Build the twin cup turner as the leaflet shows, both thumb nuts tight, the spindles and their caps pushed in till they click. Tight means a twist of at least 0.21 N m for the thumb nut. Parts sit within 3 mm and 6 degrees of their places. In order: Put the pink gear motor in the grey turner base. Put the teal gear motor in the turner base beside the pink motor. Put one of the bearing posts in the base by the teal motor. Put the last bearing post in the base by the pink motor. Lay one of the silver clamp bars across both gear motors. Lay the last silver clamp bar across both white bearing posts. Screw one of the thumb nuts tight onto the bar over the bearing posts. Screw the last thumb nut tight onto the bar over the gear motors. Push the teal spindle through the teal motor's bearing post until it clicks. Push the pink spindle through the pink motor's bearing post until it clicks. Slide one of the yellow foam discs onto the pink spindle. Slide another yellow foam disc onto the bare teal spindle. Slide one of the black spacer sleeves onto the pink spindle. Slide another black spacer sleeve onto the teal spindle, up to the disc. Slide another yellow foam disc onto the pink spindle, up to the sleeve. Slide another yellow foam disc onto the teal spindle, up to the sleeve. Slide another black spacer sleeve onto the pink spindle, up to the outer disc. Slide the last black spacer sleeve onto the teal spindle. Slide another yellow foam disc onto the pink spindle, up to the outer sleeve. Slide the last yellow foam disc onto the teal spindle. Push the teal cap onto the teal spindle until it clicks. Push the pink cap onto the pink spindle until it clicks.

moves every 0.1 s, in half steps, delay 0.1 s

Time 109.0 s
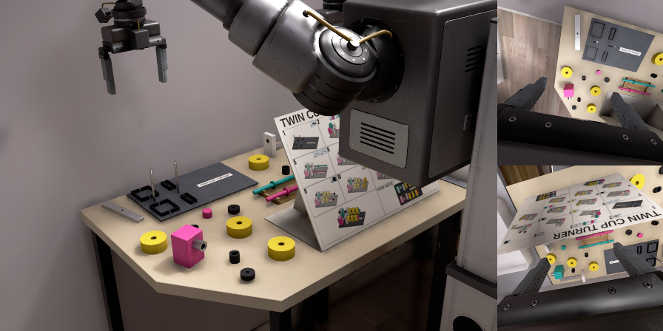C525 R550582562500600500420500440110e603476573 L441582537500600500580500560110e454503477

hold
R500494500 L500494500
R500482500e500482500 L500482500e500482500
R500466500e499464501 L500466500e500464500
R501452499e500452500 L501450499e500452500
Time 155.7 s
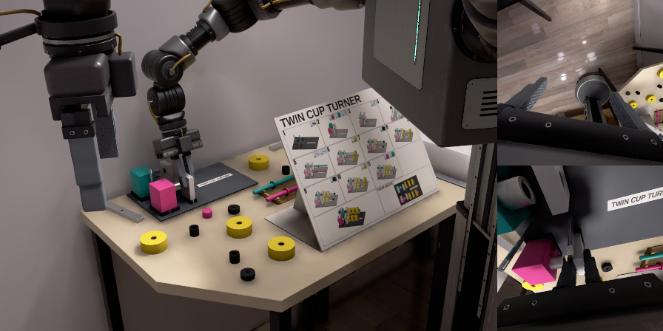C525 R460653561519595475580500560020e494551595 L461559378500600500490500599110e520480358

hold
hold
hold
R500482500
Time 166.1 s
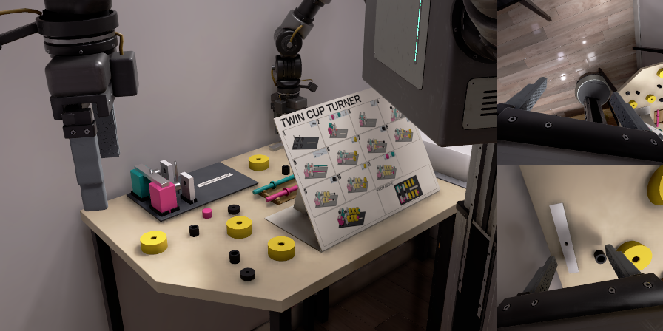C525 R531659645500600500562500421084e560535633 L462559378500600500490500599110e520480358

hold
hold
hold
hold
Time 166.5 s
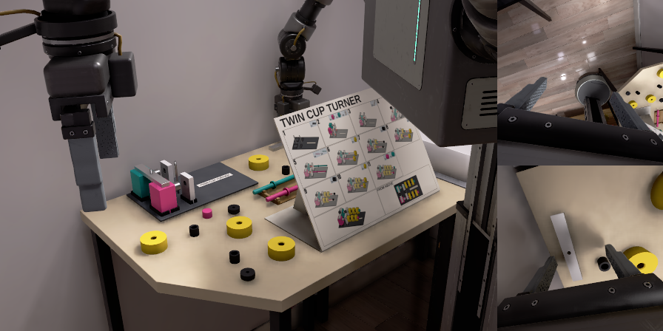C525 R532660646500600500561500420084e560535633 L461559378500600500490500599110e520480358

R500514500
R499526502
R499532502
R500526500
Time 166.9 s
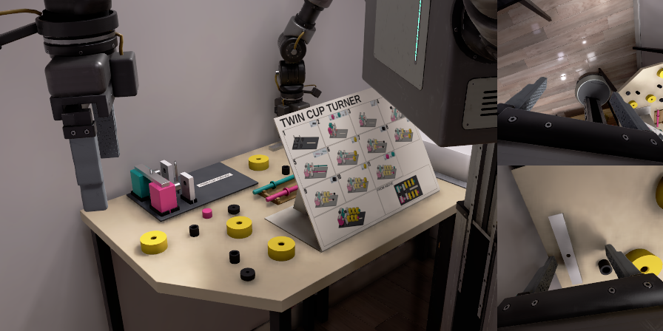C525 R532664646500600500561500421084e556538632 L461559378500600500490500599110e520480358

R500516500
R501506498
hold
hold
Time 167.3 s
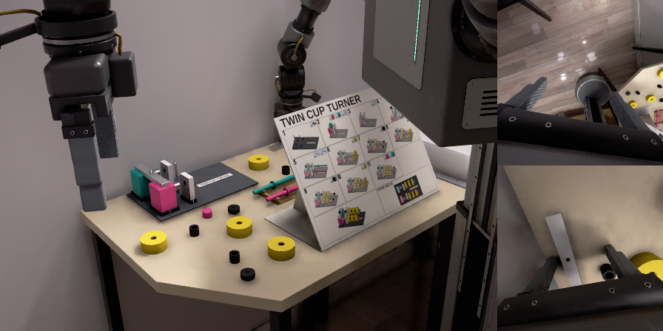C525 R532666646500600500561500421084e554539632 L461559378500600500490500599110e520480358

hold
R500500500500500500460
R500500500500500500460
R500500500500500500460
R500500500500500500460
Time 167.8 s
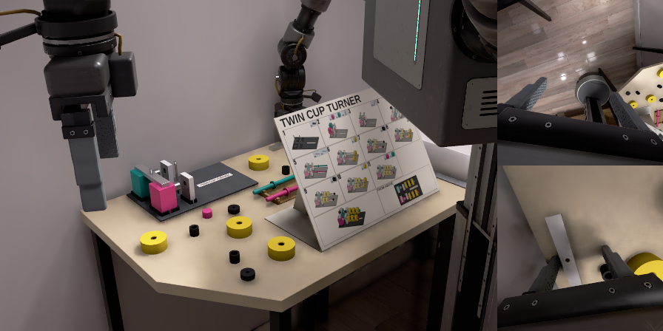C525 R532666646500600500561500421058e554539632 L461559378500600500490500599110e520480358

R500498500500500500460
R500498500500500500460
R500500500500500500470
hold
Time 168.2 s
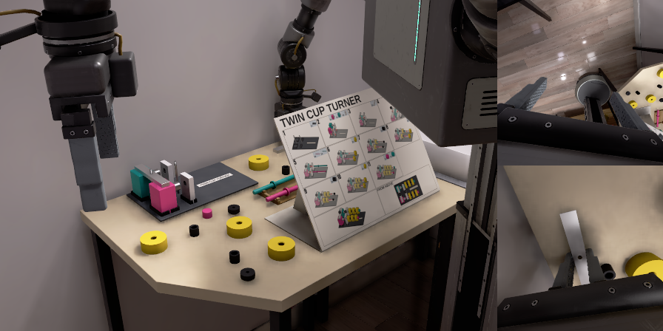C525 R532666646500600500561500421021e554539632 L461559378500600500490500599110e520480358

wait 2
R497484495500498500500
R491466485500494500500
R472452461498480499500
R453450433496466499500
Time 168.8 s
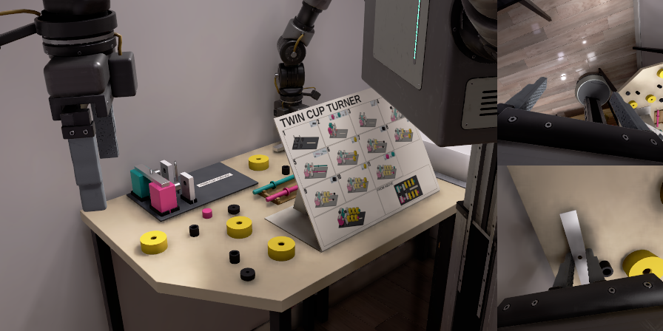C525 R530662644500600500563500422021e558536632 L461559378500600500490500599110e520480358

R434454413494456498500
R424460402495452496500
R420466401495450496500
R418468403495448496500
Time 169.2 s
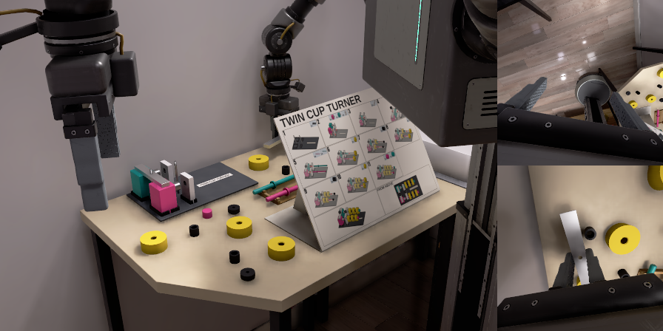C525 R517653627502600497584497445021e554536632 L462559378500600500490500599110e520480358

R419470406494450495500
R417470405495450493500
R414470405497448495500
R413472407497448495500
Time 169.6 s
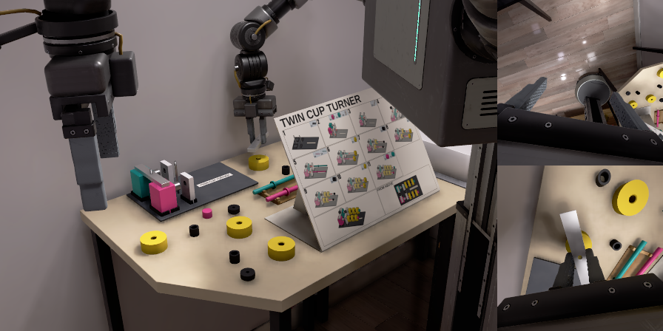C525 R501647608507600495597492478021e538540628 L462559378500600500490500599110e520480358

R412474408498450493500
R411476412498450493500
R407476414499448494500
R405476418499450494500e384496422
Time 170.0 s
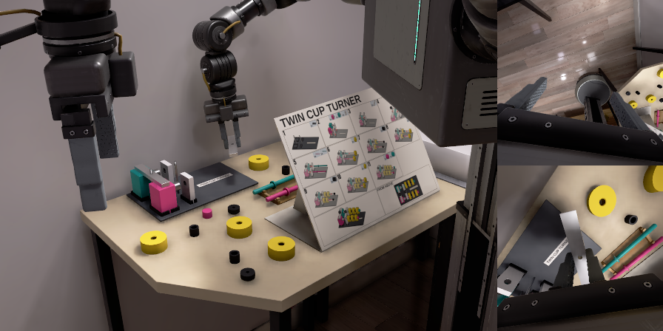C525 R483641590513599497598488514021e517543617 L461559378500600500490500599110e520480358

R401478422499450494500e379476408
R395480430499450494500e382464395
R397488447501452496500e400476394
R410498465502460497500e423494404
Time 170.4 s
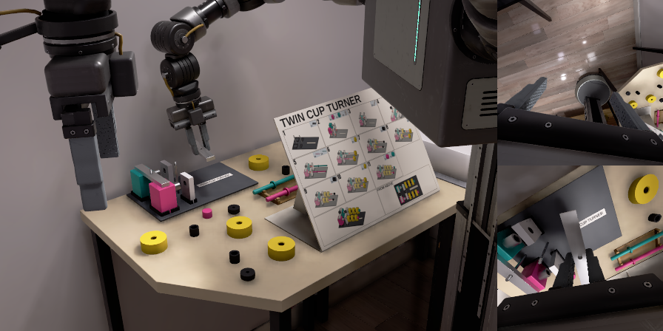C525 R463637575517598501587484547021e494538597 L461559378500600500490500599110e520480358

R441510482501474498500
R472514493500488500500
R494512501
hold
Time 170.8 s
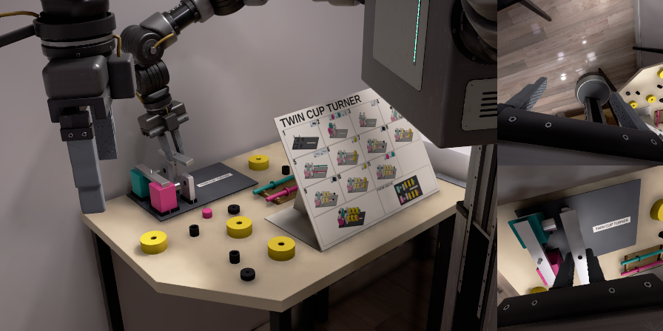C525 R452639571518598505578482560021e487540588 L461560378500600500490500599110e520480358

hold
hold
hold
hold
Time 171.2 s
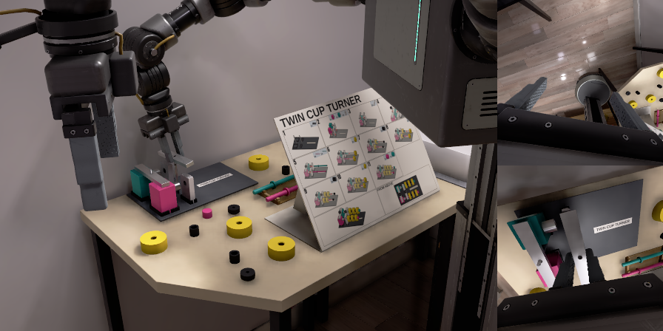C525 R452640571518598505578483560021e487540588 L461559378500600500490500599110e520480358

R500504500
R500508500
R498508499499500502500
R497506498498500503500
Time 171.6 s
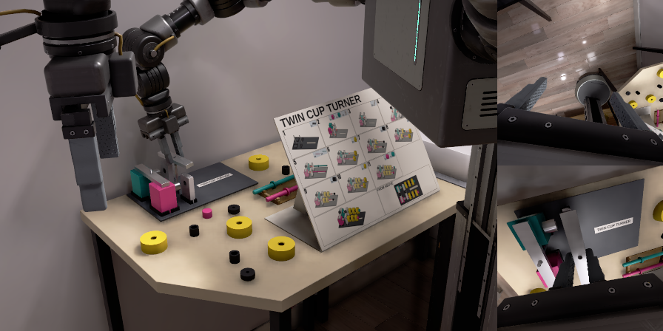C525 R452641571518598505578483560021e487541588 L461559378500600500490500599110e520480358

R497506498494500508500
R498504499490500513500
R498504499490502513500
R498504499
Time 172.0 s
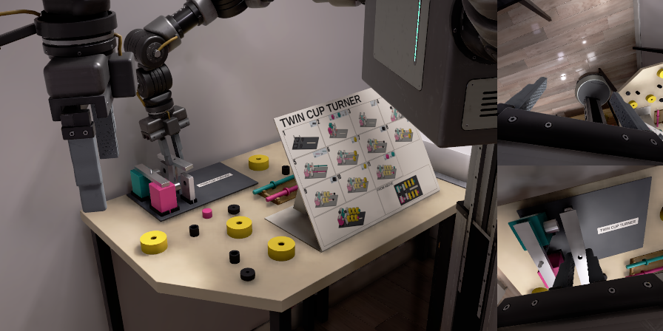C525 R451642571512599500579490561021e491541593 L461559378500600500490500599110e520480358

R498508499499500502500
R497510498
R498512499501500506500
R498510499501500508500
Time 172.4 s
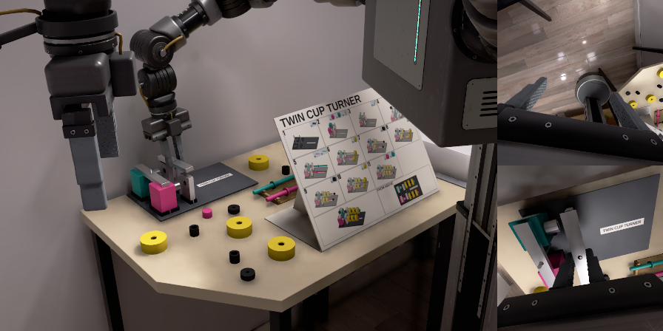C525 R451643571511599499579492561021e492542593 L461559378500600500490500599110e520480358

R498512499502500514500
R501512498500500516500
R501508498500500513500
R501504498
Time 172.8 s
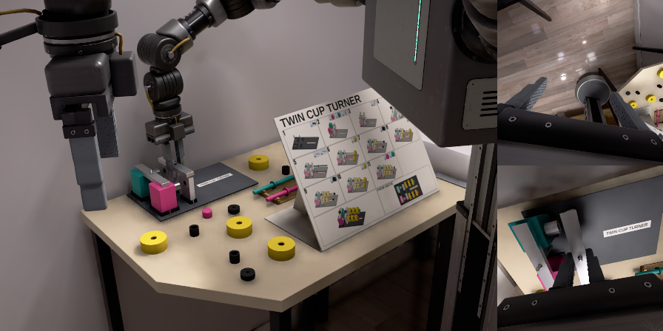C525 R451646571501600500580499560021e495543598 L461559378500600500490500599110e520480358

hold
hold
R500502500500500500511
hold
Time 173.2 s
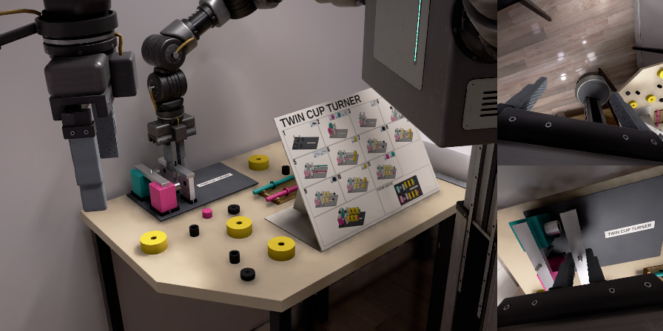C525 R451646571500600500580500560023e495543598 L461559378500600500490500599110e520480358

hold
R500500500
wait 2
R503482500500498500519
R509466495500494500500
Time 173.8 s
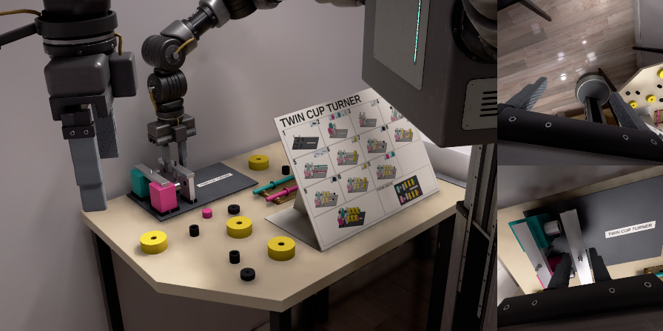C525 R452646571500600500580500561032e495543598 L461559378500600500490500599110e520480358

R530458478500478500500
R556466460500458500500
R577486444500440500500
R588510439501432498500e502500501
